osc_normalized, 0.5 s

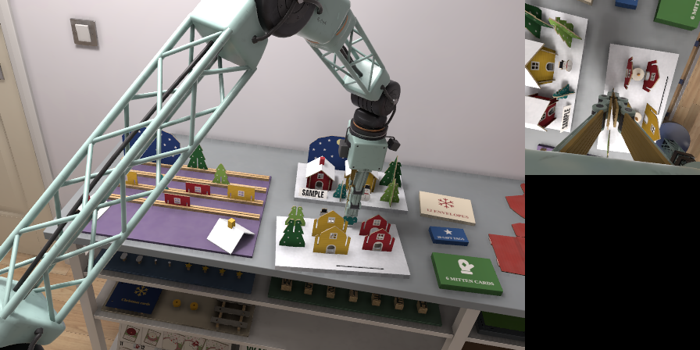R 756 -504 82, 0 0 -100, -99 -14 0, 1. Camera -255 -398 857, 81 12 -57, 18 -98 5

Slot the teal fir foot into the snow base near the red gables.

[0.008, 0.001, -0.042, 0.000, 0.000, -0.014, 1.00]
